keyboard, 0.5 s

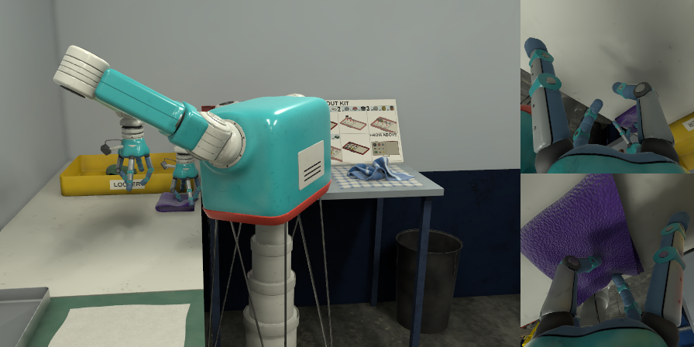R -248 549 1706, 0 100 -2, 95 0 30, 25, tips 0 -20 123, 92 0 112, 0 19 123, -92 0 112. L -350 412 1436, 0 100 0, -100 0 -4, 24, tips 0 19 123, 92 0 112, 0 -19 123, -95 0 109. Base. Camera 573, 0 26 97, 100 0 0

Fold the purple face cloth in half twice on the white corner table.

R> x23 thumb 0 6 0 middle 0 -6 0 L> x1
